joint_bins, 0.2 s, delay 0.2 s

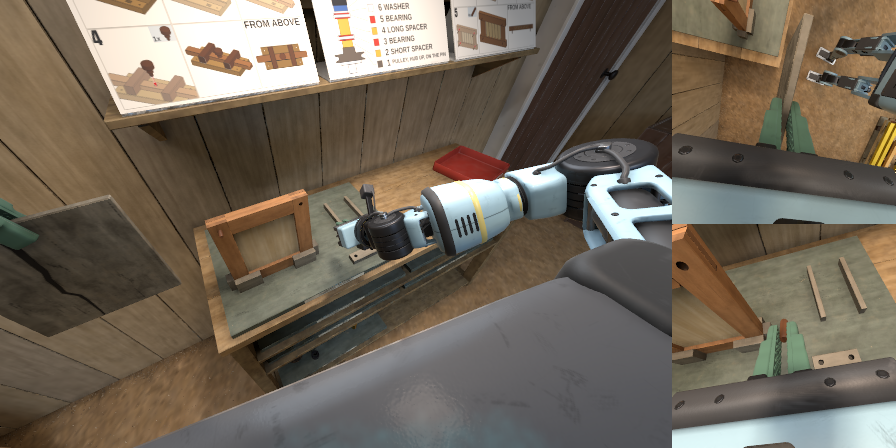R joints 97 50 -116 120 12 -57 96, 519 -201 201, 80 13 -58, 16 -99 0, 9. L joints 110 54 -67 112 -66 103 -15, 376 223 472, 4 -24 -97, -99 -17 0, 8. Torso joints 511. Base. Head -20 45. Camera 97 -28 659, 67 -24 -71, -34 -94 0

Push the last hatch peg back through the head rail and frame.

117 119 127 130 86 106 146 0 128 128 128 128 128 128 128 0 128 128 128 128 128 128
